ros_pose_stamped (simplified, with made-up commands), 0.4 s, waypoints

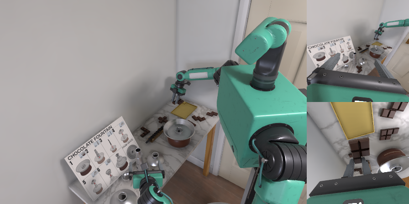R 262 -732 158, 28 15 -95, -66 75 -7, 24. L 482 23 389, 10 -95 -29, -99 -7 -11, 110. Base. Camera 434 638 1163, -1 -81 -59, -100 5 -5
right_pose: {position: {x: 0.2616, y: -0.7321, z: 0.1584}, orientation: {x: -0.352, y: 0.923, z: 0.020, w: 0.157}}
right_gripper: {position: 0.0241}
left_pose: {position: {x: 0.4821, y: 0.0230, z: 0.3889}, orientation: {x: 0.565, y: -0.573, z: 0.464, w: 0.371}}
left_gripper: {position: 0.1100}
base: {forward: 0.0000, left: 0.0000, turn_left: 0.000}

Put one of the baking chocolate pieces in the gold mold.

right_pose: {position: {x: 0.2488, y: -0.7916, z: 0.0784}, orientation: {x: -0.404, y: 0.904, z: 0.057, w: 0.126}}
right_gripper: {position: 0.0192}
left_pose: {position: {x: 0.4815, y: 0.0237, z: 0.3892}, orientation: {x: 0.564, y: -0.573, z: 0.465, w: 0.371}}
base: {forward: 0.0003, left: 0.0003, turn_left: 0.001}
